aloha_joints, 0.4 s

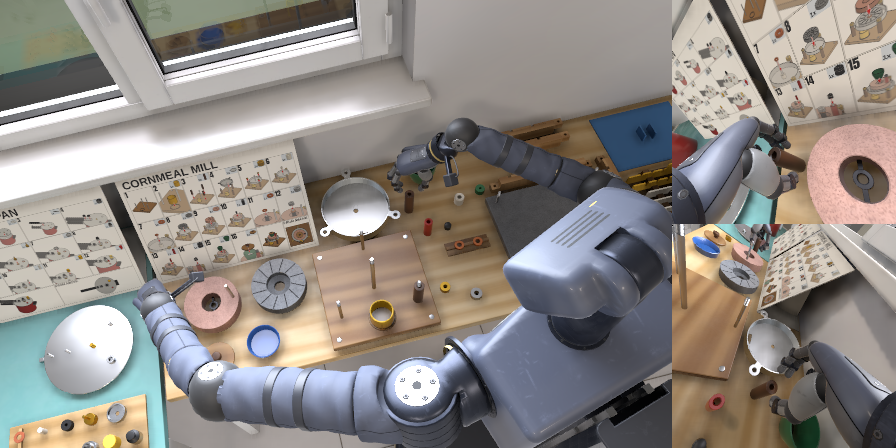R joints 43 26 -46 88 56 -67 -16, 576 -74 115, 0 0 -100, 57 82 0, 36, tips 15 21 124, 24 72 125, 6 72 125, -10 41 66, -21 39 59. L joints 70 56 -105 47 98 -23 8, 621 576 51, 0 0 -100, -97 -26 0, 36, tips 15 -22 124, 24 -72 125, 6 -72 125, -10 -40 66, -21 -39 59. Torso joints 750. Base. Camera -47 341 1307, 46 -15 -88, -46 -88 -9
[1.224, 0.985, -1.826, 0.825, 1.716, -0.401, 0.141, 0.37, 0.015, -0.022, 0.124, 0.024, -0.072, 0.125, 0.006, -0.072, 0.125, -0.010, -0.040, 0.066, -0.021, -0.039, 0.059, 0.742, 0.447, -0.797, 1.532, 0.984, -1.168, -0.278, 0.37, 0.015, 0.021, 0.124, 0.024, 0.072, 0.125, 0.006, 0.072, 0.125, -0.010, 0.041, 0.066, -0.021, 0.039, 0.059, 0.750, 0.000, 0.000, 0.000]

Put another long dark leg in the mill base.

[1.215, 0.980, -1.820, 0.814, 1.723, -0.397, 0.130, 0.25, 0.015, -0.030, 0.124, 0.024, -0.064, 0.125, 0.006, -0.064, 0.125, -0.010, -0.041, 0.066, -0.021, -0.039, 0.059, 0.742, 0.447, -0.797, 1.532, 0.984, -1.168, -0.278, 0.37, 0.015, 0.021, 0.124, 0.024, 0.072, 0.125, 0.006, 0.072, 0.125, -0.010, 0.041, 0.065, -0.021, 0.040, 0.059, 0.750, 0.000, 0.000, 0.000]
